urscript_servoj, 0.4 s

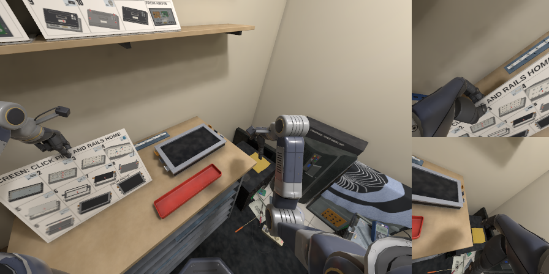R joints 14 39 -7 102 9 -104 -2, 538 -244 207, 0 0 -100, 100 0 0, 96, tips 15 -12 123, 21 106 124, 4 106 125, -13 107 122, -28 104 102. L joints 77 80 -63 83 59 -93 34, 473 512 261, -14 -10 -99, -78 -60 17, 0, tips 16 -39 123, 24 -51 125, 5 -51 125, -10 -42 56, -22 -41 51. Torso joints 643. Base. Camera 117 -1 663, 73 -2 -68, -3 -100 0
servoj([0.2402, 0.6777, -0.1204, 1.7870, 0.1521, -1.8104, -0.0347]) # right
rq_move(0) # right
set_thumb([0.015, -0.012, 0.123]) # right
set_index([0.021, 0.106, 0.124]) # right
set_middle([0.004, 0.106, 0.125]) # right
set_ring([-0.013, 0.107, 0.122]) # right
set_little([-0.028, 0.104, 0.102]) # right
servoj([1.3390, 1.3955, -1.1027, 1.4555, 1.0285, -1.6193, 0.6019]) # left
rq_move(255) # left
set_thumb([0.016, -0.039, 0.123]) # left
set_index([0.024, -0.051, 0.125]) # left
set_middle([0.005, -0.051, 0.125]) # left
set_ring([-0.010, -0.042, 0.056]) # left
set_little([-0.022, -0.041, 0.051]) # left
set_torso([0.643])
set_base([0.000, 0.000, 0.0000])

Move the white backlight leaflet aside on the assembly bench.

servoj([0.2401, 0.6778, -0.1204, 1.7858, 0.1520, -1.8095, -0.0347]) # right
servoj([1.4511, 1.3594, -1.0722, 1.7181, 0.9997, -1.6671, 0.6980]) # left
set_thumb([0.019, -0.066, 0.110]) # left
set_index([0.018, -0.031, 0.115]) # left
set_middle([0.005, -0.038, 0.117]) # left
set_ring([-0.011, -0.042, 0.056]) # left
set_little([-0.022, -0.042, 0.051]) # left
set_base([0.000, 0.000, 0.0003])
